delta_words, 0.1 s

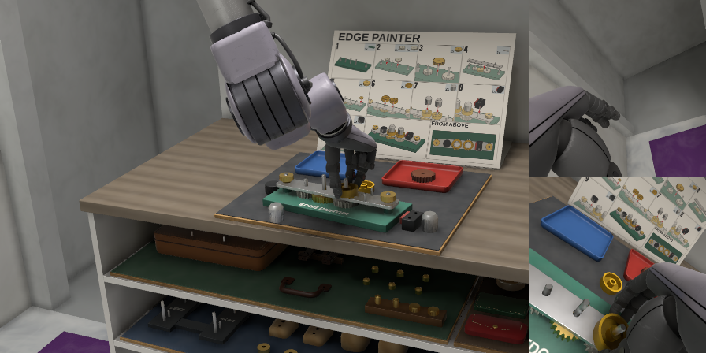R 117 535 1318, -1 100 0, 58 0 81, 41, tips 15 18 125, 23 74 125, 5 74 125, -12 43 56, -28 40 51. L -717 369 1670, 0 100 0, -11 0 -99, 96, tips 15 12 123, 26 -105 124, 5 -106 125, -16 -106 122, -40 -102 103. Base. Camera 599, -2 36 93, 100 7 0

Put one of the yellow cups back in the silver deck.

R up 5 open 1t500499500i500501500m500501500r500500500l500500500 B500500500
